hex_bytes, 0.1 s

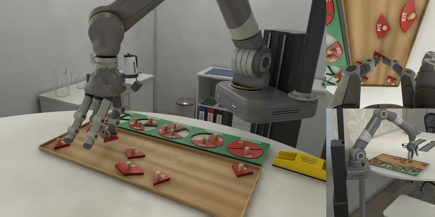R -152 329 705, -3 100 -5, -44 -6 -90, 9, tips 0 -16 176, 30 119 162, 0 16 178, -30 119 162. Base. Camera 393, 0 35 94, 100 -1 0

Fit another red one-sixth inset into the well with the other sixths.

7837127C57FA7ED90DFFF8008008008008008008008008008007F080C800800800
